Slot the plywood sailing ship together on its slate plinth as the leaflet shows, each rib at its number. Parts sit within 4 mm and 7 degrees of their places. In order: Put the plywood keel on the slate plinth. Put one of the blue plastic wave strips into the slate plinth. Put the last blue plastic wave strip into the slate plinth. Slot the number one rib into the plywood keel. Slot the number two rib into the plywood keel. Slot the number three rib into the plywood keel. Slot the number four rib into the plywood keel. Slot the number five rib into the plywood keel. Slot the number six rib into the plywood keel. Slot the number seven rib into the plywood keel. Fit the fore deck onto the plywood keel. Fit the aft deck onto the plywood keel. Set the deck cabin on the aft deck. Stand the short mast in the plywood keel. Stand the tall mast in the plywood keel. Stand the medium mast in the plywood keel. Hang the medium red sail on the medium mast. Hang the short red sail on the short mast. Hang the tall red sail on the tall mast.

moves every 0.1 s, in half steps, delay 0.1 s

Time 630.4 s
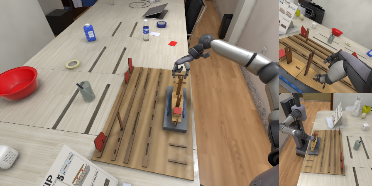C547 R545626397491590458402499520027t513512605i513567606m506536562r492534555e627598364

R409516447501502502500
R407528437501512502500
R411532437501526502500
R418534439502542499500
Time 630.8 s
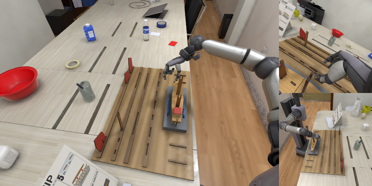C547 R532626390490590458402499521027t513512605i513567606m506536562r492534555e622594365

R419532441502556499500
R418530439500564500500
R417530437501570502500
R416530433500572504500
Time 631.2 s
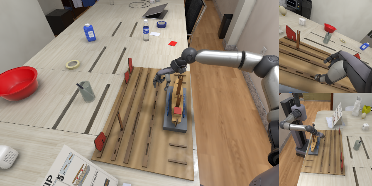C547 R518632381481591463412501547027t513512605i513567606m506536562r492534555e619591366

R416532433500572504500e416440496
R414530434500572504500e392442491
R412532435501574502500e369448483
R410530436502574504500
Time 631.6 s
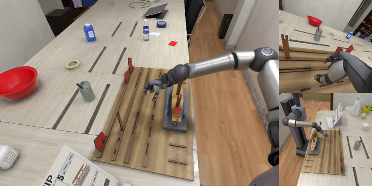C547 R504638371468591474437500578027t513512605i513567606m506536562r492534555e607582365

R410530436502574504500
R414532434500574504500
R417534431500572504500
R428534432502566504500
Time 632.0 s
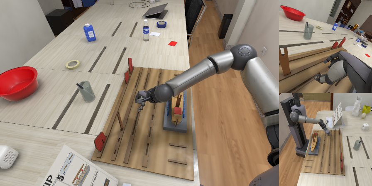C547 R490643362460591489474500597027t513512605i513567606m506536562r492534555e582576359

R440532434501558502500
R455532439501546502500
R466530445500534500500
R476528454500522500500
